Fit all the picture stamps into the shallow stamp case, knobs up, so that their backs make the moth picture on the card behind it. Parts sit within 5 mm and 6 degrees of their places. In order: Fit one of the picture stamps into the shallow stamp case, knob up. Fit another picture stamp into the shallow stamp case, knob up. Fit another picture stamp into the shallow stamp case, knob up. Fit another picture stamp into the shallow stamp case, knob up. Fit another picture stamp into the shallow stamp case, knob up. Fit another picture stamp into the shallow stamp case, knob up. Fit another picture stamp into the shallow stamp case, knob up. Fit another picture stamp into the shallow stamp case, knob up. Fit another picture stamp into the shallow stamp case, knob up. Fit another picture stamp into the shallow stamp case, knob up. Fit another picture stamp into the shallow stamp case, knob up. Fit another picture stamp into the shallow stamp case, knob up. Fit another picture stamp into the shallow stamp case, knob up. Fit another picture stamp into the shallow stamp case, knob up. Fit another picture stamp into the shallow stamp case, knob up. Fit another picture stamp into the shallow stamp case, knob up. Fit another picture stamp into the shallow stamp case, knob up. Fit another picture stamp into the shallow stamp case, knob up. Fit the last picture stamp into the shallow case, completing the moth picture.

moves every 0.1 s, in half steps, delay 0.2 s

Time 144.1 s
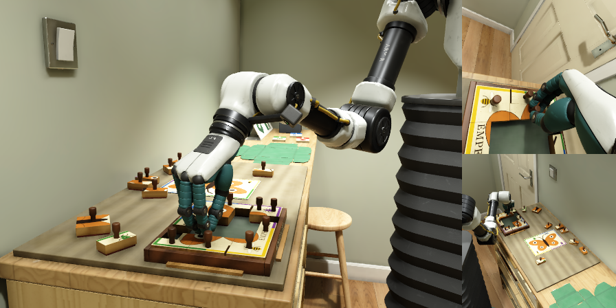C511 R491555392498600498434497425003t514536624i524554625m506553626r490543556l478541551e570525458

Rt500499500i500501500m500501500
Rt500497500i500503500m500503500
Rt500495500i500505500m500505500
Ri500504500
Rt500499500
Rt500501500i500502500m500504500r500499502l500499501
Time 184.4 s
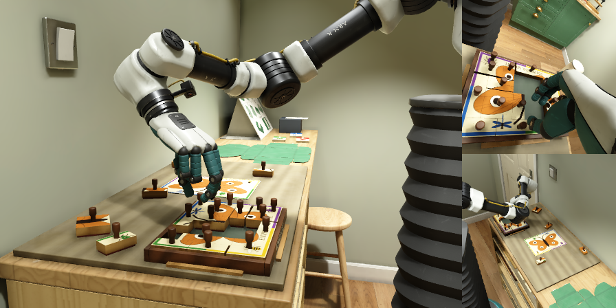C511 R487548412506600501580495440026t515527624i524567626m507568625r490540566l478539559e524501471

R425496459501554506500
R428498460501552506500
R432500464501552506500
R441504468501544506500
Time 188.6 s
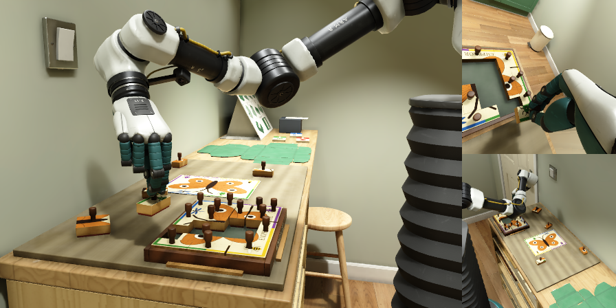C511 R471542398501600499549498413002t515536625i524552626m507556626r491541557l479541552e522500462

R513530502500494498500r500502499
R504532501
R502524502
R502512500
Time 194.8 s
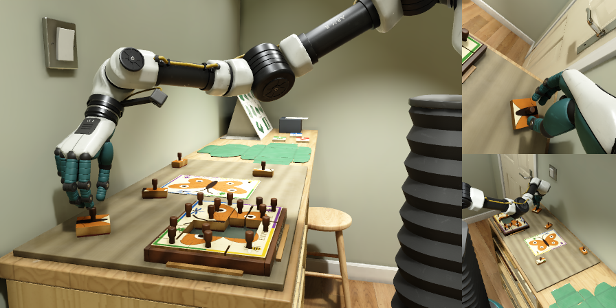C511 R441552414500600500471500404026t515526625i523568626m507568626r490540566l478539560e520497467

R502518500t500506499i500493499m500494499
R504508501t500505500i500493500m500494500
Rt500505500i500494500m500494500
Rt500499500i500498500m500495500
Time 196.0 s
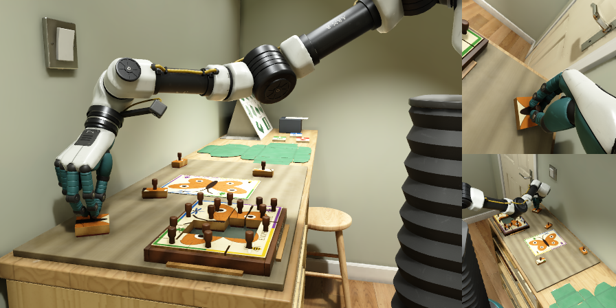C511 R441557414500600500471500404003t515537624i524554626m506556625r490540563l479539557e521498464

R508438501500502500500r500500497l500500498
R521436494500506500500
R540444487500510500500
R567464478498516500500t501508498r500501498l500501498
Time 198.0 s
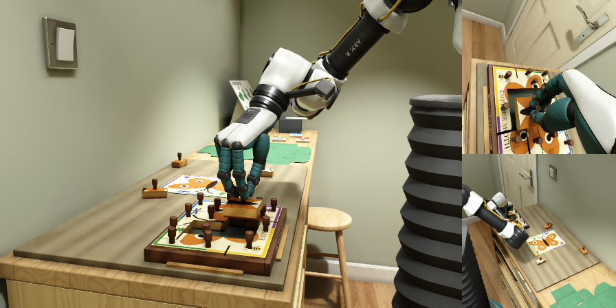C511 R506546408498600497425497434003t515537624i524554626m506556625r490543556l478542551e550510502

hold
R502498498
hold
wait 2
R499498496
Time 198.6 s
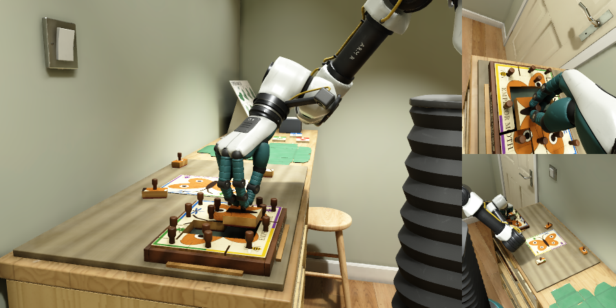C511 R506550408498600497425496434003t515537624i524554626m506556625r490543556l478542551e554514500

R499500494
R499500494
hold
hold
hold
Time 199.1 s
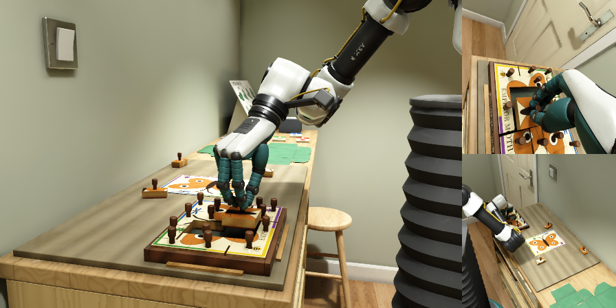C511 R506550407498600497425497434003t515537624i524554626m506556625r490543556l478542551e555515499

R499498496500496500500
R499500496498494500500
R499504496498494500500
R502506498
R502506498
R502506498
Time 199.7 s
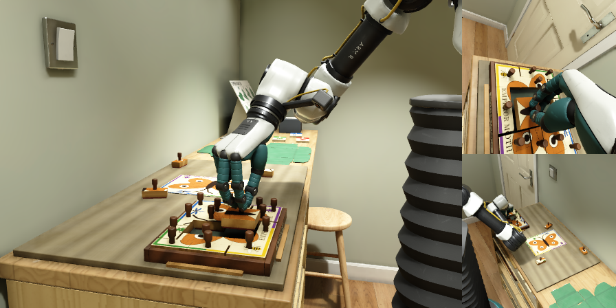C511 R505551407498600496427496432003t515537624i524554626m506556625r490543556l478542551e553513501

R502508498
R501508496
R504508497
R506508499
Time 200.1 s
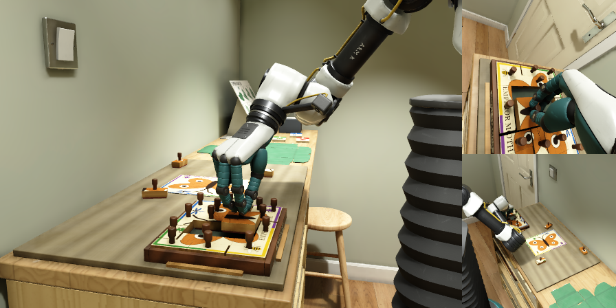C511 R505552407498600496427496432003t515537624i524554626m506556625r490543556l478542551e555515500

R506508501
R504510501
R502508500
R502504498
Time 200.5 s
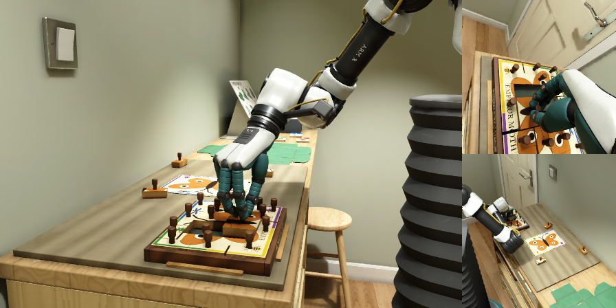C511 R506555408498600496427496432003t515537624i524554626m506556625r490543556l478542551e557516500

hold
hold
Rt501505499i499496499m500497499
Rt500501500i500499500m500499500
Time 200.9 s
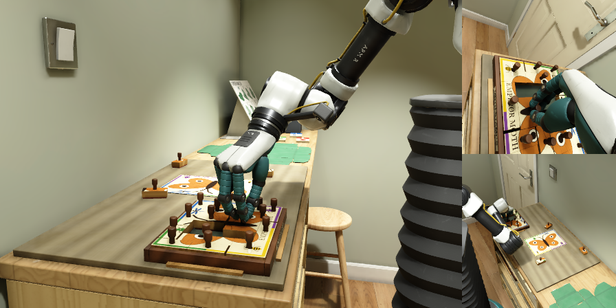C511 R506556408498600495427496432003t515537624i524554626m506556625r490543556l478542551e558517500

Rt500498500i500502500m500502500
Rt500496500i500504500m500504500
Rt500491500i500512500m500510500r500499502l500499501
Rt500489500i501515500m500512500r500498504l501498503
Rt500493500i500510499m500507500r500497505l501498506
Rt500498500i499503500r500499506l500499504
Ri499499500
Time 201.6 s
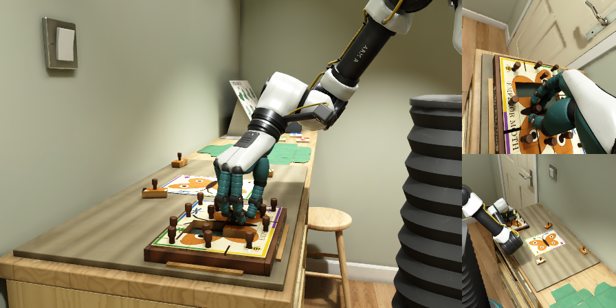C511 R506556408498600495427496432017t515531624i524561626m506563625r490542557l478542551e558517500

Rr500500504l500500502
R502492498502500500500r500500502
R501482496508500499500r500500502
R501468496509500496500l500500502
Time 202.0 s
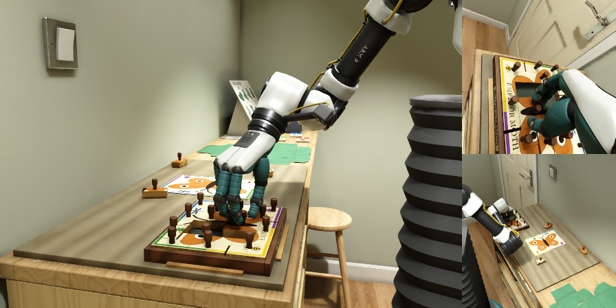C511 R506556408498600495427496432026t515526624i524568626m506568625r490541564l478540556e558517500

R501460496
R502462498
R502476498l501499501
hold
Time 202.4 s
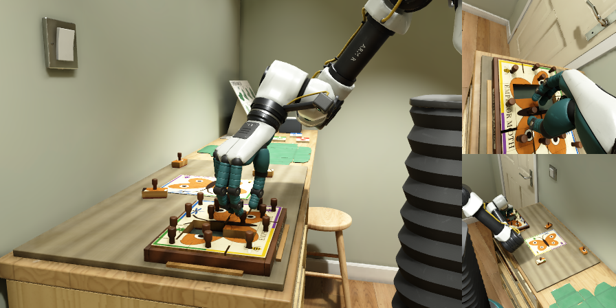C511 R506551408500600500427500432026t515527624i524567626m506568625r490541566l478540559e554515498

hold
hold
B499499497
B497496488
B493492474
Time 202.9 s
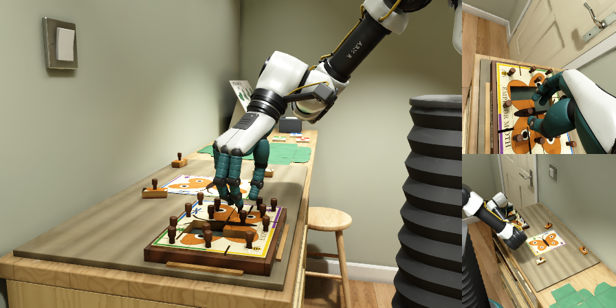C511 R506548408500600500427500432026t515527624i524567626m506568625r490541566l479539560e551513500

B489487459
B485483445
B483479435
B480477427
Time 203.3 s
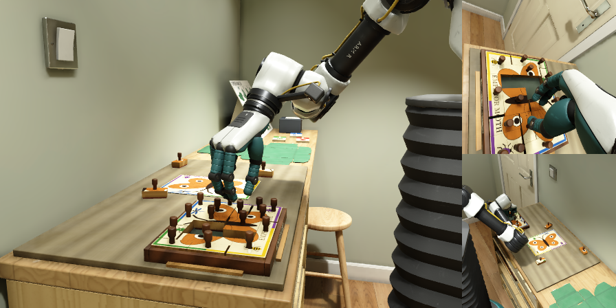C511 R503549419500600500423500437026t515527624i524567626m506568625r490541566l479539560e554513508

B479476423
B478477422
B480478426
B481479431
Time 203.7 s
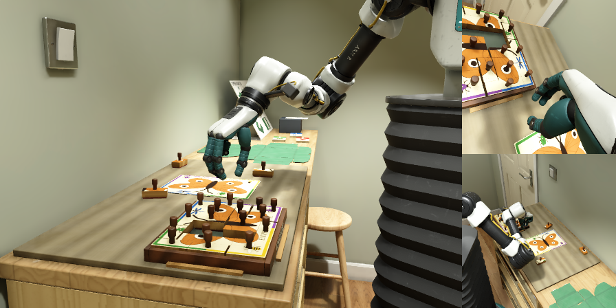C511 R500549457500600500412500453026t515527624i524567626m506568625r490541566l479539560e568513534

B484481440
B487485453
B491489465
B495494481
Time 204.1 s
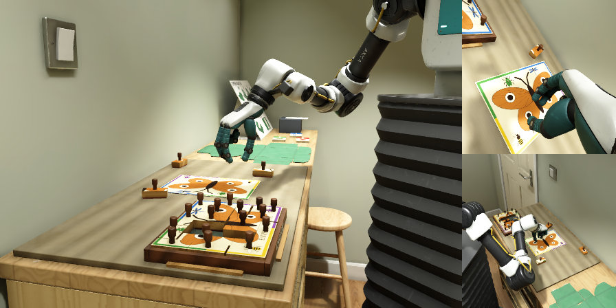C511 R505548493500600499404500471026t515527624i524567626m506568625r490541566l479539560e586513555

hold
hold
hold
hold
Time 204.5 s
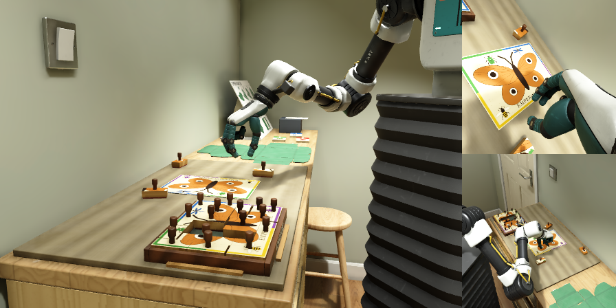C511 R508548505500600500402500478026t515527624i524567626m506568625r490541566l479539560e593514561

hold
hold
hold
hold
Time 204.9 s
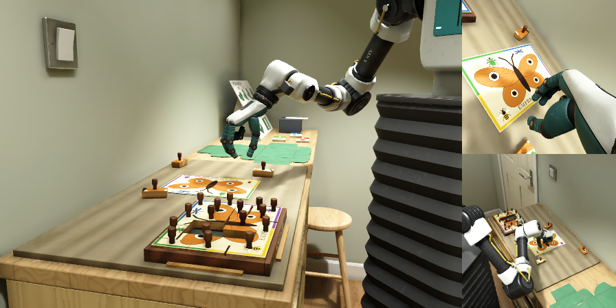C511 R507548504500600500402500478026t515527624i524567626m506568625r490541566l479539560e593513561

hold
R502498498500502500500
R506498501500506500500
R518498511500516500500
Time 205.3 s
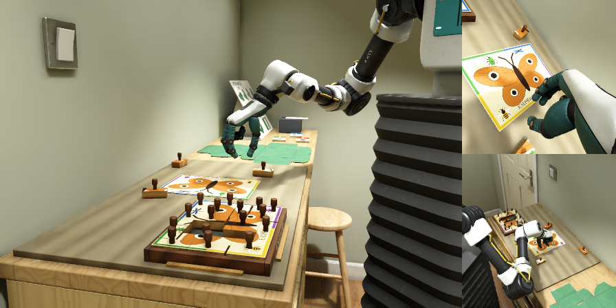C511 R507548505500600500402500478026t515527624i524567626m506568625r490541566l479539560e593513561

R532498521500528500500
R551500533502542500500
R562502539502552500500
R559510536502548500500
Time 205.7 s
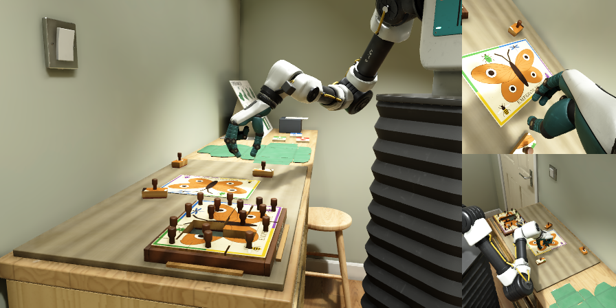C511 R510548506500600500401500485026t515527624i524567626m506568625r490541566l479539560e595511563

R548514528500538500500
R527516515500524500500
R511512506502512500500
R502508500502504500500
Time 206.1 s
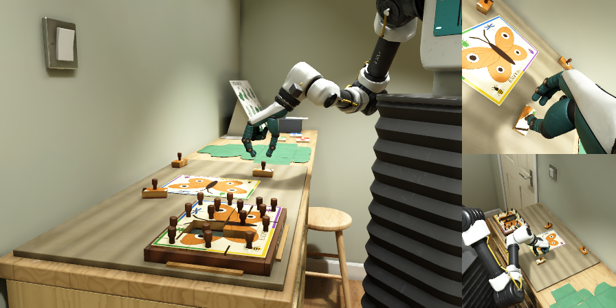C511 R522550515500600500402500519026t515527624i524567626m506568625r490541566l479539560e607513562

hold
hold
hold
R499508496t500505500i500494500m500495500
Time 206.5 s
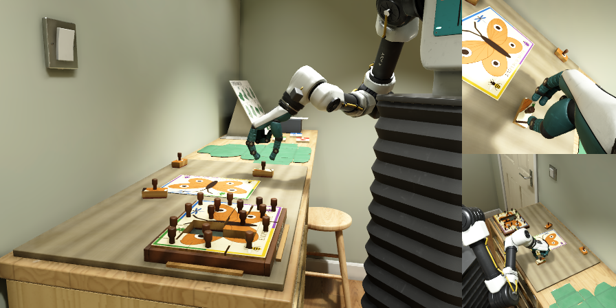C511 R523552516500600500403500524026t515527624i524567626m506568625r490541566l479539560e610515560

R497520496
R497524496t500505500i500494500m500495500
R497520496t500504500i500494500m500495500
R499510496t500504500i500494500m500495500
Rt500504500i500494500m500495500
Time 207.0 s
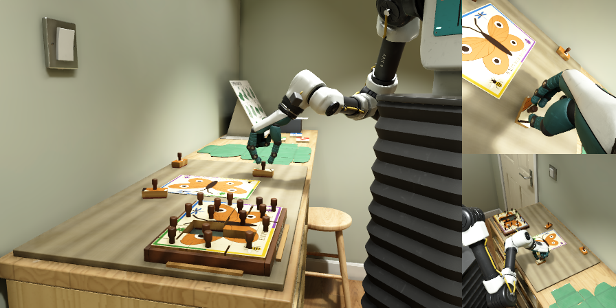C511 R523555516500600500403500524016t515531624i524562626m506563625r490541566l479539560e612517557

Rt500504500i500494500m500495500
Rt500505500i500494500m500495500
Rt501500500i500499499m500497500
Rt501505498i499496498m500498498l500500499
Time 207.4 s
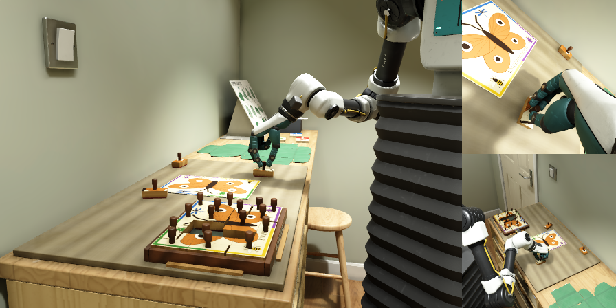C511 R523557516500600500403500524007t515535625i524556626m506558625r490541566l479539560e613518556

Rt501509496i499495497m500497497r500500498l500500498
R499496496t501513495i499494498m500496497r500500497l501500497
R499486496t501512496m500495498
R497472496r500500497l501501497
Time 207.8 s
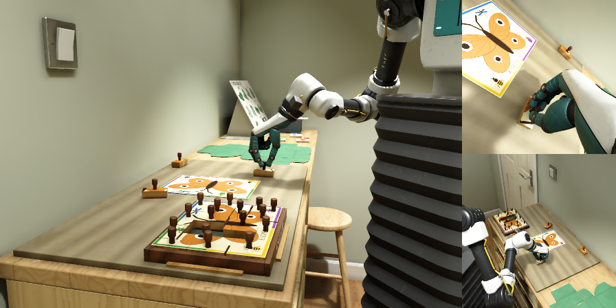C511 R523557516500600500403500524005t515535625i524554626m506556625r490541566l479539559e613518556

R497454496t501510497i498495498r500500497
R497440492500498500500m500494497l500500498
R494438481500492500500r500500497l500500498
R490448465500482498500
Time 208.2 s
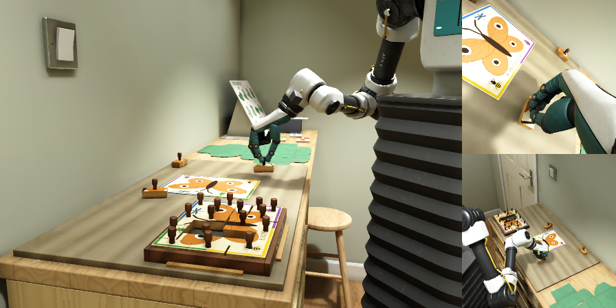C511 R523554516500600500403500524002t515537624i525553625m506557625r490540562l479540556e610515560

R481466442500470498500r500501497l500501498
R476484423500462500500
R470496404498454500500
R467496396498450500500r499501498l500501499
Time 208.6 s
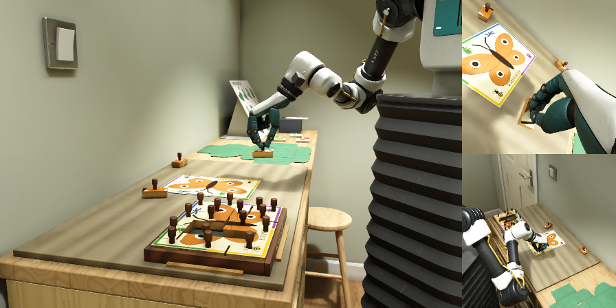C511 R521542511500600500401500513002t515537624i524553625m507556625r490541559l479540553e602514562

R464496393498446500500
R464498393498448500500
R466500392498450500500
R466498392498450502500
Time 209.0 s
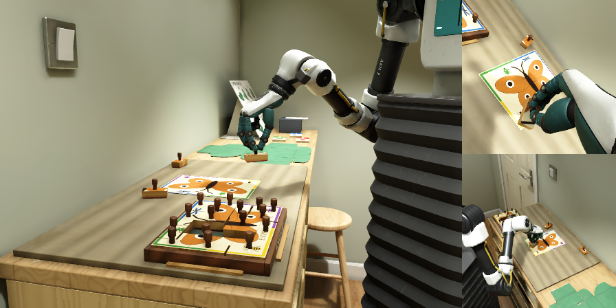C511 R515542492500600499402500481002t515537624i524553625m507556625r490542556l478541552e600532531

R466498392498452502500
R466498390498452502500
R465498388498454500500
R465496388498456502500
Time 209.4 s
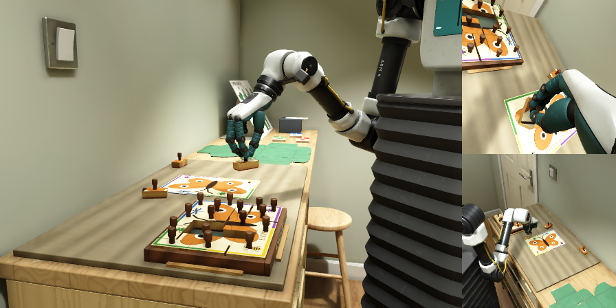C511 R508542471500600498414499449002t515537624i524553625m507556625r490542556l478541552e592535506

R465496388498458502500
R465498388498460502500
R465498388498460502500
R465496384498462502500
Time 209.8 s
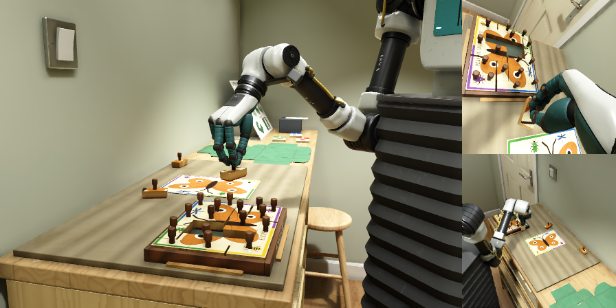C511 R501542449501600497434498425002t515537624i524553625m507556625r490542556l478541552e583531487

R464496383498464502500
R465496384498466502500
R468496394498470502500
R473496405498474502500
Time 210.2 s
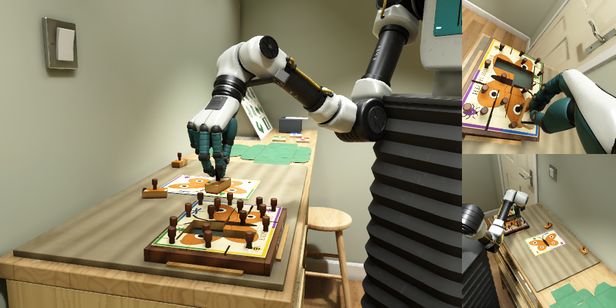C511 R494542426501600497455497411002t515537624i524553625m507556625r490542556l478541552e572522472

R479502429500480502500
R487508452498488502500
R493522475498494500500
R498530490
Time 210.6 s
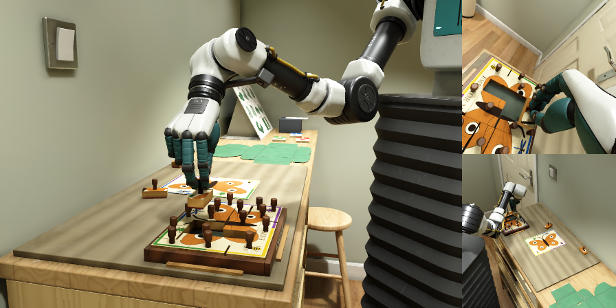C511 R488543407501600497473497404002t515537624i524553625m507556625r490542556l478541552e563511463

R502530500
R504526499
hold
R502504500
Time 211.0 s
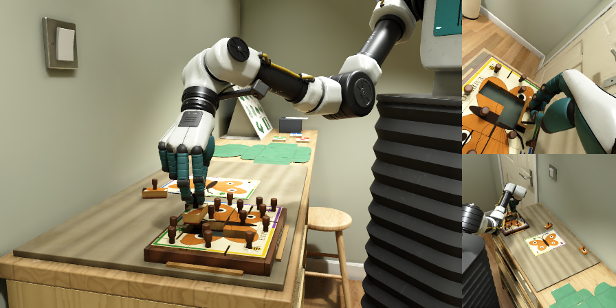C511 R487548404501600496476496403002t515537624i524553625m507556625r490542556l478541552e561509462

hold
Rt502510497i499496499m499493497r500501499l500501499
hold
hold
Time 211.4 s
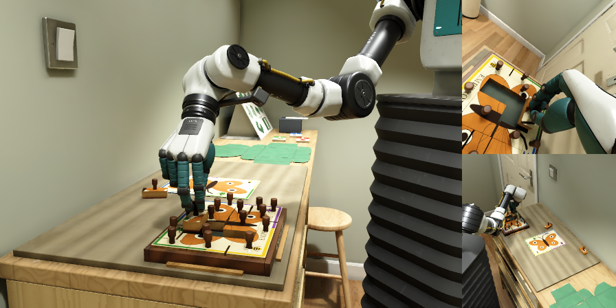C511 R487550404501600496476496403002t515537624i524553625m507556625r490542556l478541552e561510462

hold
R506494501
hold
hold
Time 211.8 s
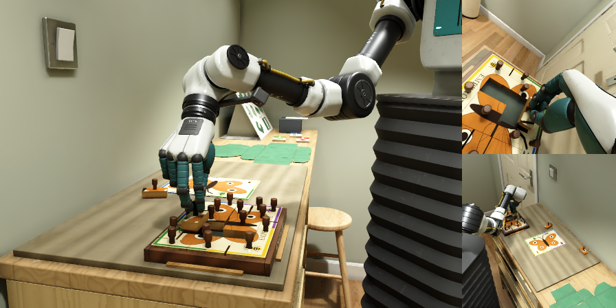C511 R487550404501600496476496403002t516537624i524553626m506556625r490543555l478542551e561510462

hold
hold
R502498500498494498500
R502500502495490495500
R500502502495490497500
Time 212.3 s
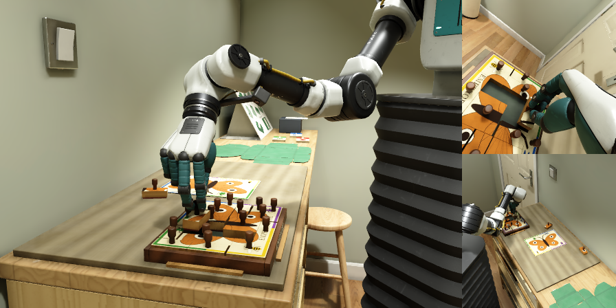C511 R487550404501600496476496403002t516537624i524553626m506556625r490543555l478542551e562510463

R500504502498496498500
R502504500
R504506499
R504508499
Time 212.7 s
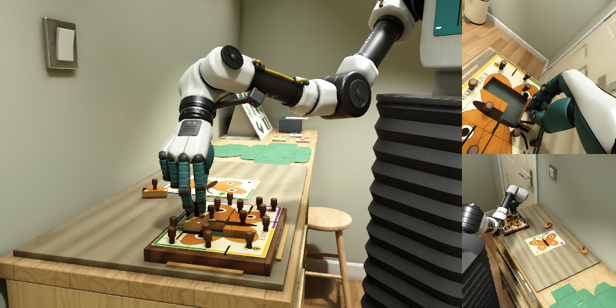C511 R487551405503600494481494402002t516537624i524553626m506556625r490543555l478542551e559509464

R502508500
R500508500
R498506500
R498506500
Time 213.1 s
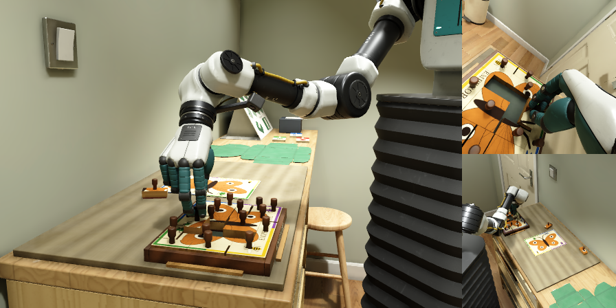C511 R487553405503600494481494402002t516537624i524553626m506556625r490543555l478542551e559510464

R500508500
R502506500
hold
hold
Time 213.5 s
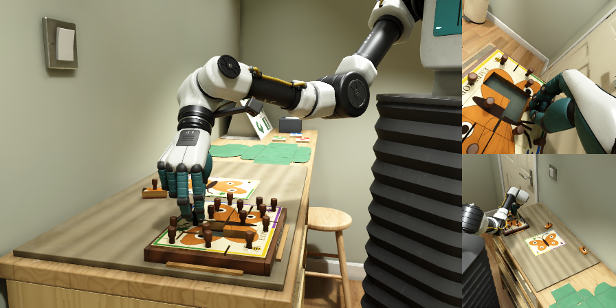C511 R486555405503600493481494402002t516537624i524553626m506556625r490543555l478542551e559509465

Rt500507498i499497498m500496498
Rt500502500i500499500m500499500
Rt500499500i500501500m500501500
Rt500497500i500503500m500503500
Rt500495500i500506500m500505500r500500501
Rt500488500i501517500m500512500r500500503l500499501
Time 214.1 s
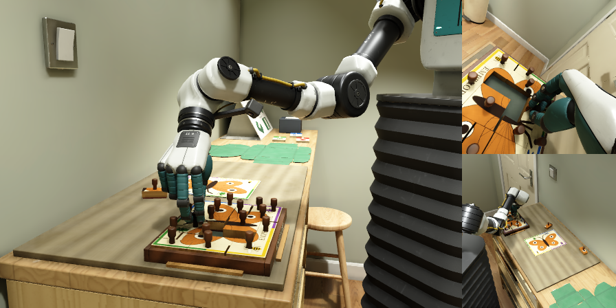C511 R486556405503600493481494402005t516536624i525554626m506557625r490543555l478542551e559509465

Rt500492500i499515499m500510500r500497505l500498503
Ri499508499m500506500r500498506l500498505
Ri499500500m500501500r500499503l501497505
Rm500499500r500500502l501499505
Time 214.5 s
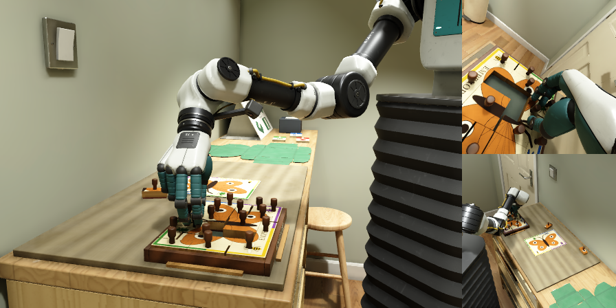C511 R486556405503600494481494402027t515526624i524569625m506568625r490541559l478541553e559509465

R502494498r500500502l501499504
R502486498l501500502
R502478500r500500502l500500502
R502468502r500500502l500500501
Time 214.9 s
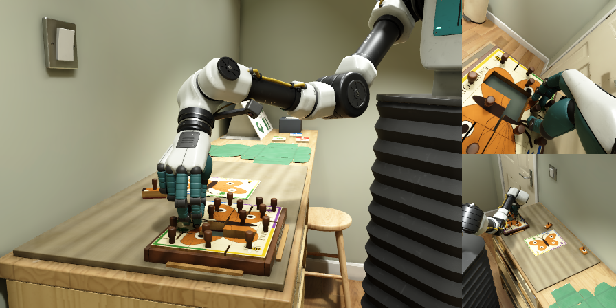C511 R486556405503600494481494402027t515526624i524568626m506568625r490540562l478539558e559509465

R503464508r500500502
R500468522r500500502
R494478546
R488488577500502502500
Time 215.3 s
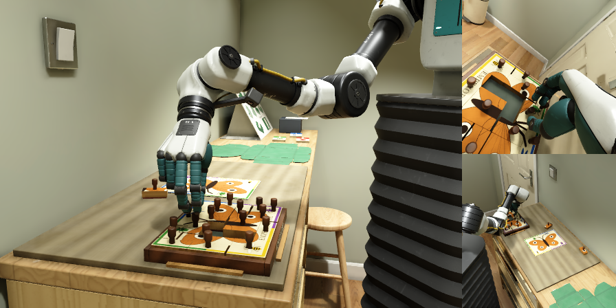C511 R486550406503600493481494402027t515526624i524567626m506567625r490540565l478539560e559509465

R484494601502504502500
R484498621503504504500
R481496628503504504500
R482498633503504504500
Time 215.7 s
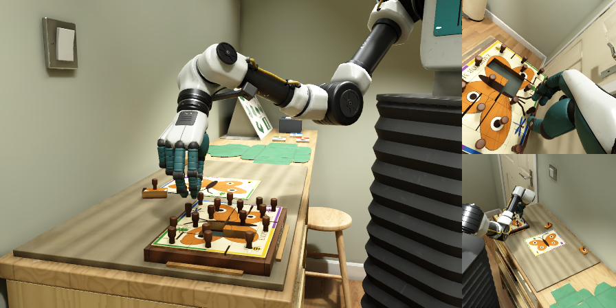C511 R484548419502600494479494402027t515526624i524567626m506567625r490540566l478539560e558514473

R481496632503504504500
R481496632503504504500
R479496630503504504500
R479498630505506503500
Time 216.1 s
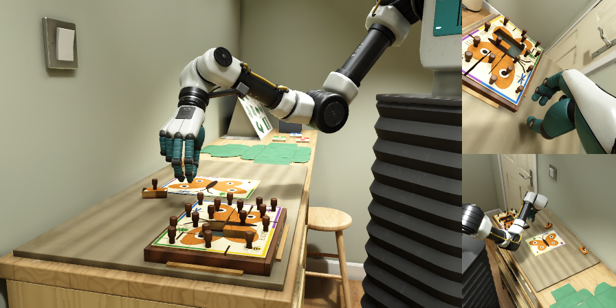C511 R479548445499600495477495403027t515526624i524567626m506567625r490540566l478539560e556519492

R481498632505506505500
R481496632503504506500
R482496633503504506500
R481496630503504506500
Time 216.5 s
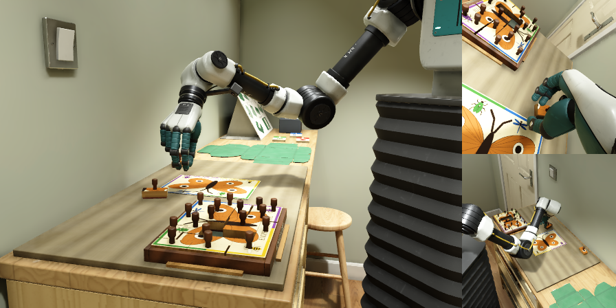C511 R474548474496600498473497404027t515526624i524567626m506567625r490540566l478539560e555519515

R481498632503504506500
R479496630503504506500
R480496634503506504500
R481496632503506504500
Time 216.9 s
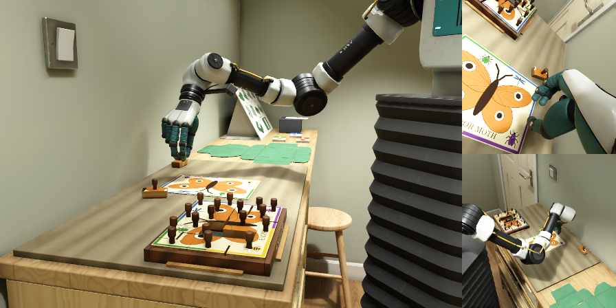C511 R470548500492600500471498404027t515526624i524567626m506567625r490540566l478539560e555511537

R479496632503504504500
R480498626503504504500
R482502615501504504500
R488508592
